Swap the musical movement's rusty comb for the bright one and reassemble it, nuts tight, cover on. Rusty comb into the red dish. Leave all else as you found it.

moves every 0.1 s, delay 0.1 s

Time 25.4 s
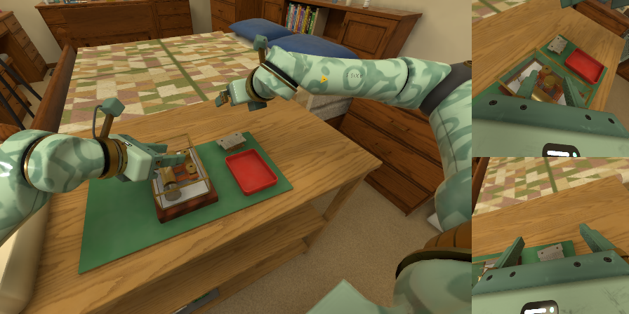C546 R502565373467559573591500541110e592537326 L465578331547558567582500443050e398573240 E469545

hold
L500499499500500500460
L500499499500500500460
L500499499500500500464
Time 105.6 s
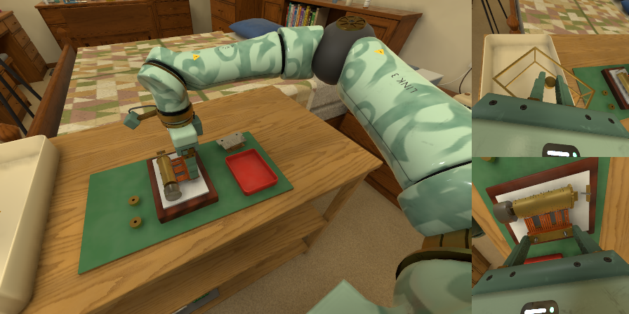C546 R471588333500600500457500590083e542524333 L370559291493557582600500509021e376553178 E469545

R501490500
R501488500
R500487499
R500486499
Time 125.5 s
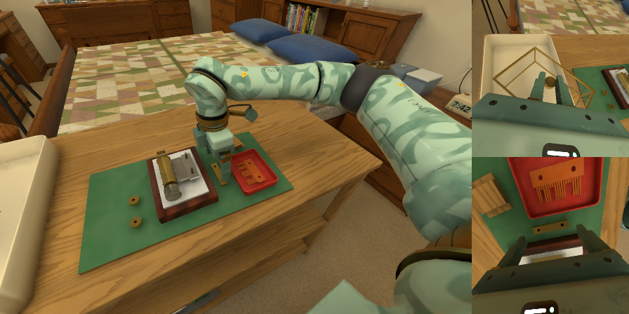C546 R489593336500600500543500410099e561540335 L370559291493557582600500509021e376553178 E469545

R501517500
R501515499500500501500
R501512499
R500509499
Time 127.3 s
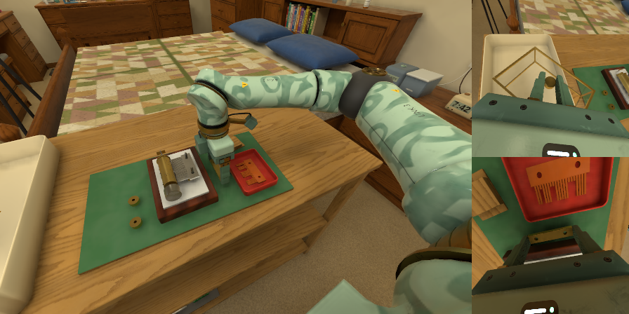C546 R489597336500600500543500410083e561543335 L370559291493557582600500509021e376553178 E469545

R484455497
R473463494
R462479491
R458493490501501500500
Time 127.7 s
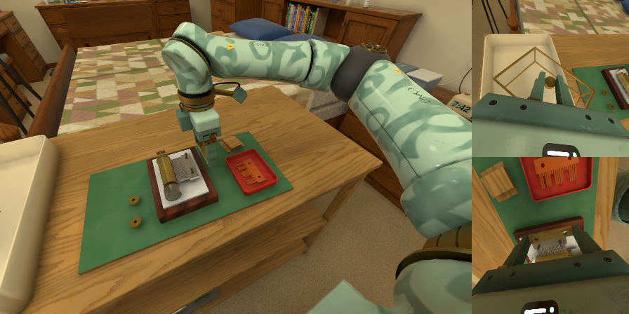C546 R480580335500600499543500410083e554534335 L370559291493557582600500509021e376553178 E469545

R468505492
R482509496
R494507499
hold
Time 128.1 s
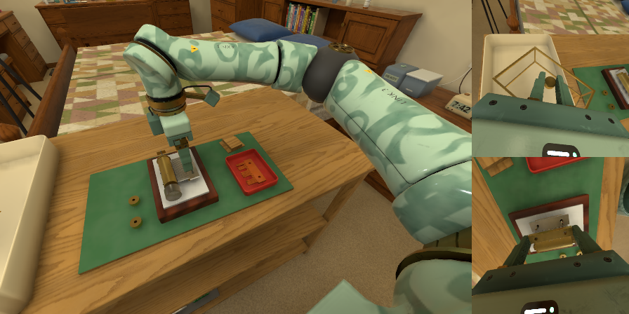C546 R468582332500600500542500409083e541533333 L370559291493557582600500509021e376553178 E469545

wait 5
R500499499
hold
hold
hold
R502500500
R504501501
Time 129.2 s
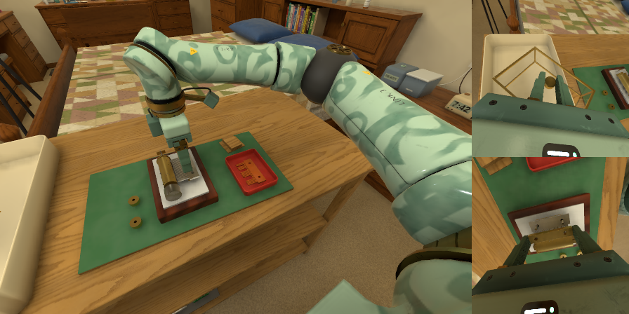C546 R468582332500600500542500409083e540534333 L370559291493557582600500509021e376553178 E469545

R505502501
R505502501
R505502501
R504503501
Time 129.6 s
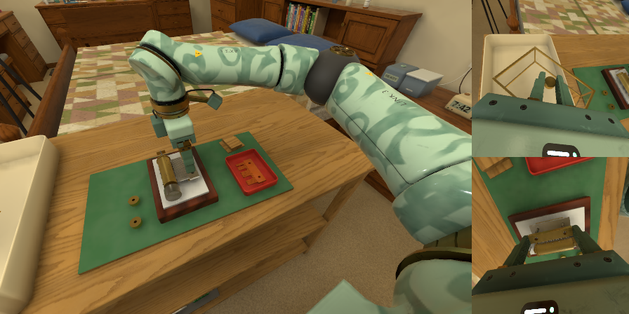C546 R470583333500600500542500409083e542534334 L370559291493557582600500509021e376553178 E469545

R502504500
R501505500
R501505499
R500505499
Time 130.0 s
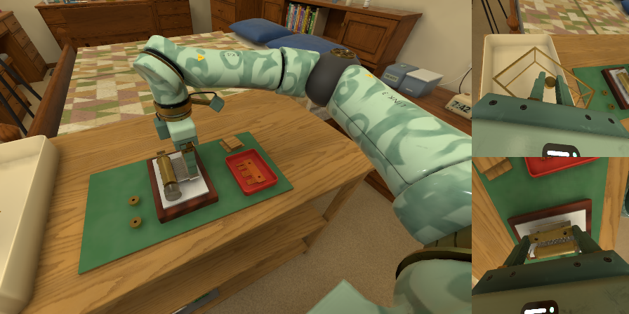C546 R471585333500600500542500409083e543535334 L370559291493557582600500509021e376553178 E469545

R500505499
R500505499
R500505499
R500505500
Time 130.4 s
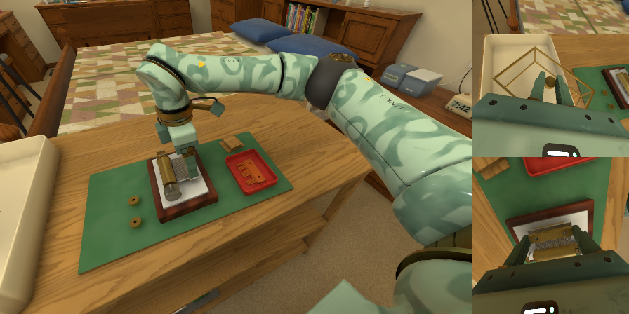C546 R471588333500600500542500409083e543537334 L370559291493557582600500509021e376553178 E469545

R500505500
hold
hold
R500499499
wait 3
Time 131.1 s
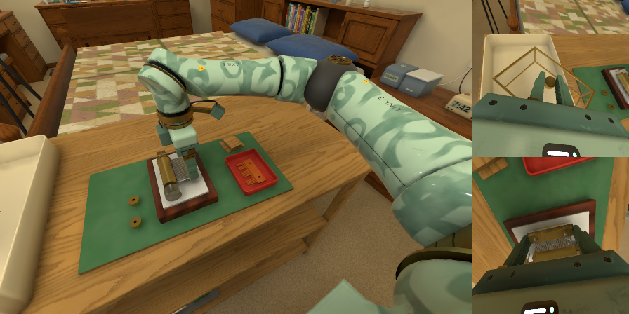C546 R471589333500600500542500409083e543538334 L370559291493557582600500509021e376553178 E469545

R500499499500500500500
hold
hold
hold
R500499499500500500517
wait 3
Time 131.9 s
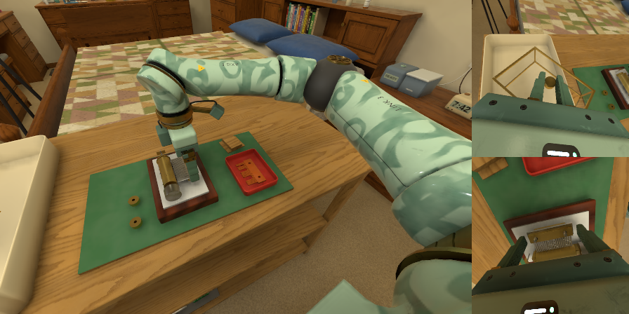C546 R471589333500600500542500409100e542538334 L370559291493557582600500509021e376553178 E469545

R501498500
R500489499500500501500
R498477498500499501460
R493475495500487500460
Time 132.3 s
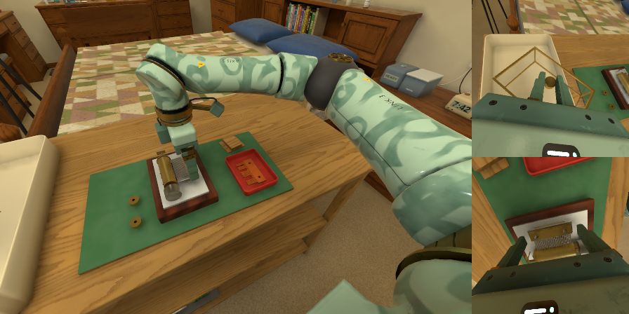C546 R470586333499600500542500409100e543537334 L370559291493557582600500509021e376553178 E469545

R488480492500473500460
R484488490500462500482
R483494489500457500500
R482498488500454500500
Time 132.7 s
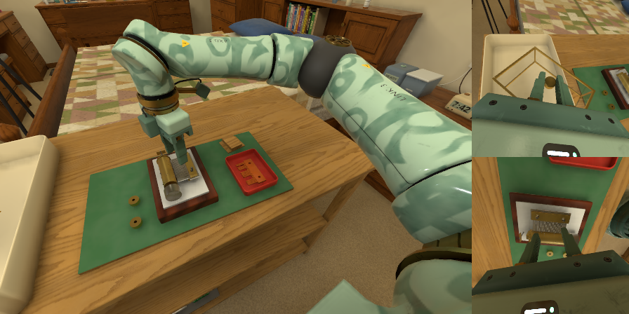C546 R465579329500600500575500434042e538530333 L370559291493557582600500509021e376553178 E469545

R481499488500454500500
R481500488500454500500
R480500487500454501500
R480500487500454501500
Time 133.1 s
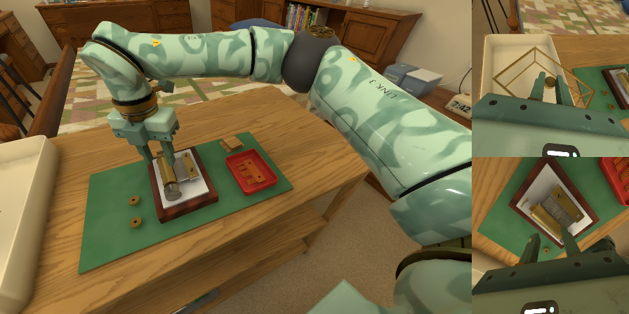C546 R457579325500600499600500495042e530527330 L370559291493557582600500509021e376553178 E469545

R480500488500454500500
R481500488500454500500
R481500488500454501500
R482502488500454501500
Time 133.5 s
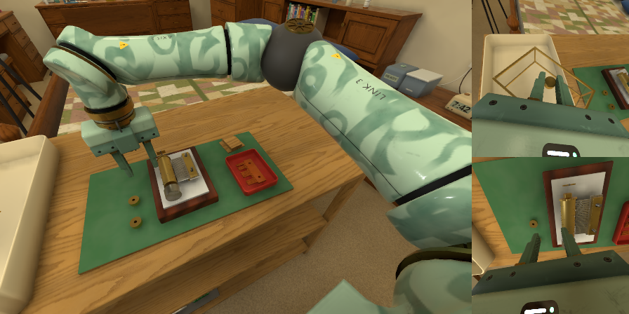C546 R448579320501600499581500559042e521524326 L370559291493557582600500509021e376553178 E469545

R484504489500455500500
R486506491500458500500
R488509493500463501500
R490517494500477501500
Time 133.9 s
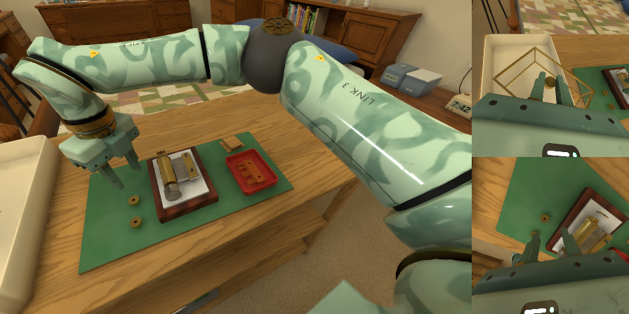C546 R441582316501600500531500595042e514523321 L370559291493557582600500509021e376553178 E469545

R492524494
R495526496
R498523498
R501514499
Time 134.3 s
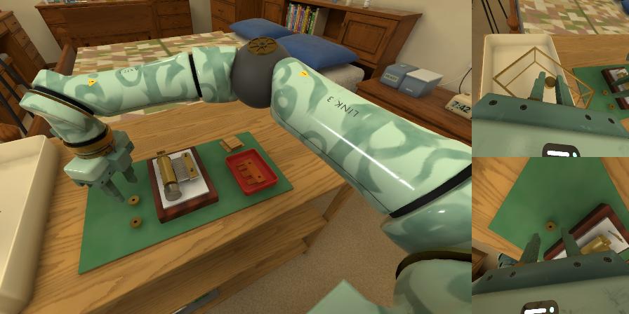C546 R438592314501600500517500598042e510528320 L370559291493557582600500509021e376553178 E469545

hold
hold
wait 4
R501506500500502500500
R500512500500504500500
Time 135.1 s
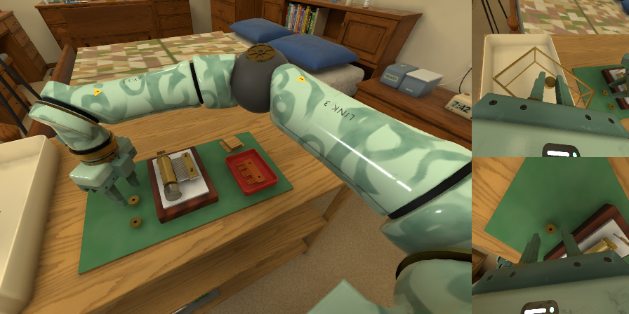C546 R438594314500600500518500598042e510530320 L370559291493557582600500509021e376553178 E469545

R500515500500505500500
R500513500500505500500
R501510499500505500500
R501507499500505501500
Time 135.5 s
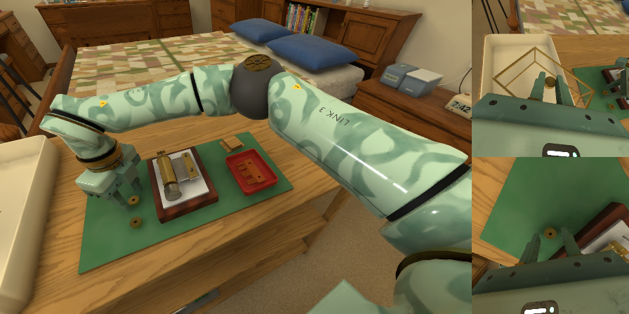C546 R438600314501600500524500597042e509534320 L370559291493557582600500509021e376553178 E469545

R501505499501505501500
R500503500501504500500
R500501500500503500500
hold
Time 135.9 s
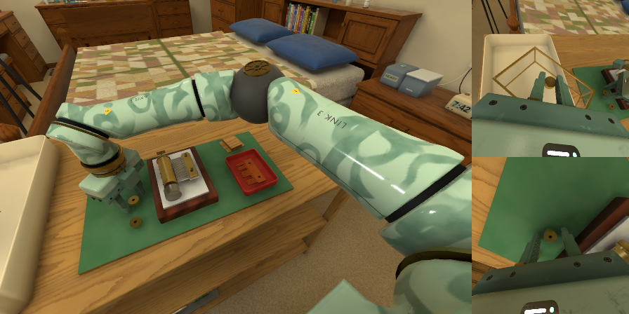C546 R438602314500600500531500595042e509536320 L370559291493557582600500509021e376553178 E469545

hold
R501499499500500500471
hold
hold
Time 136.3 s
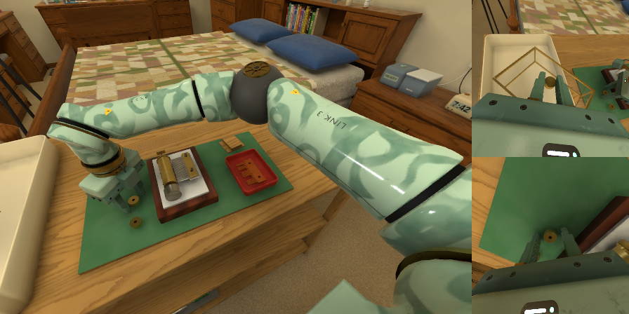C546 R438602314500600500532500595034e509536320 L370559291493557582600500509021e376553178 E469545

hold
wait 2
R500489500500489500500
R501479501500477500500
R504469503500466500500
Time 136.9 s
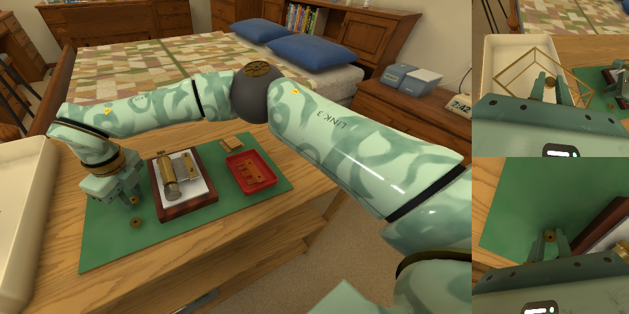C546 R438601314500600500527500596023e509535320 L370559291493557582600500509021e376553178 E469545

R507466506500460500500
R510465510500456500500
R514468513500454500500
R518474516500454500500
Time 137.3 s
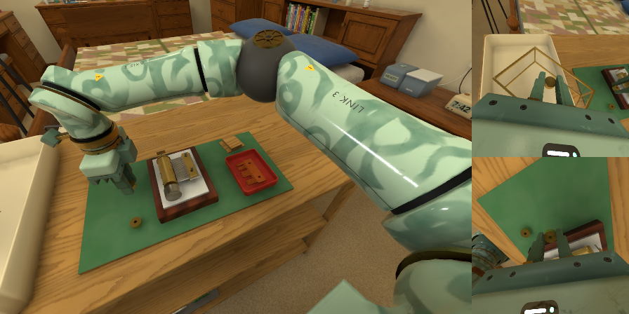C546 R441588316500600500472500596023e512525321 L370559291493557582600500509021e376553178 E469545

R521481520500454499500
R525488525500454499500
R528493528500455500500
R530498529500454500500
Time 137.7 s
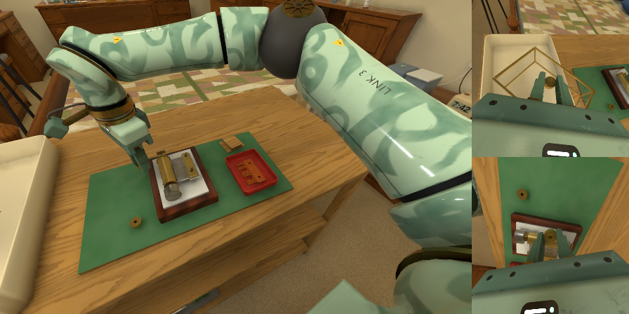C546 R449579325500600500419500558023e521518324 L370559291493557582600500509021e376553178 E469545

R530500528500455499500
R529500528500455499500
R527501527500457500500
R519505518500466500500
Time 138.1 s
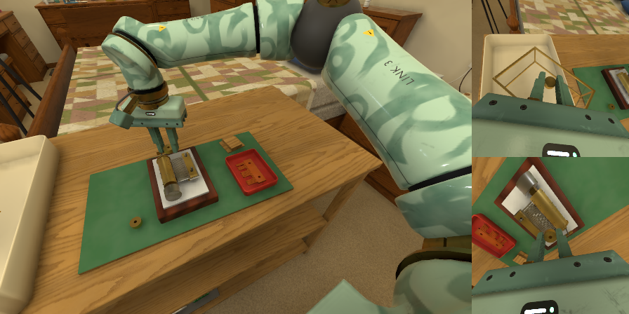C546 R461579337500600500400500496023e533516328 L370559291493557582600500509021e376553178 E469545

R510507509500476500500
R504505502500487499500
hold
hold
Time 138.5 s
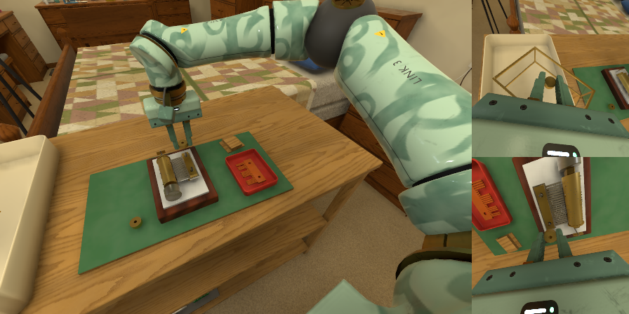C546 R467582342500600500409500460023e537517330 L370559291493557582600500509021e376553178 E469545

hold
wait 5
R501500499
R502501497
R502501495
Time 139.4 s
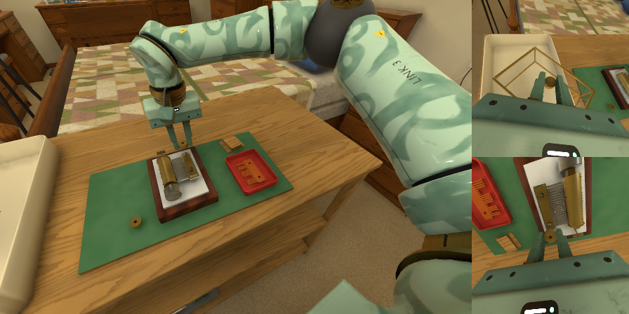C546 R467582342500600500409500459023e537517330 L370559291493557582600500509021e376553178 E469545

R502501494
R503501494
R503502495
R502503497
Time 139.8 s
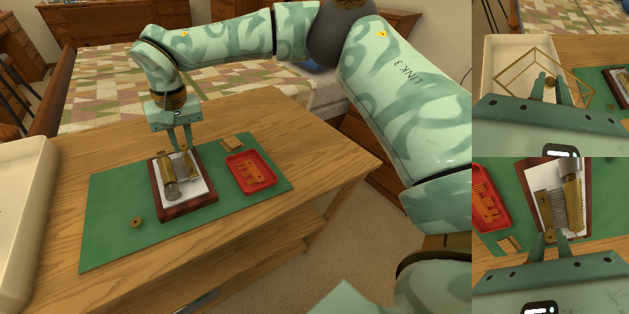C546 R467583340500600500409500459023e538517330 L370559291493557582600500509021e376553178 E469545

R501505498
R500505499
R500505500
R501505500
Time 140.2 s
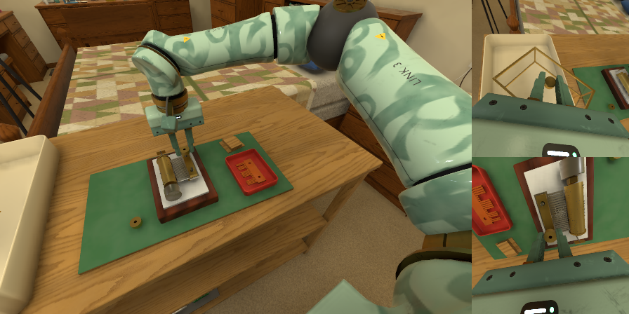C546 R468585339500600500409500459023e538518330 L370559291493557582600500509021e376553178 E469545

hold
hold
hold
R500501499500522500500
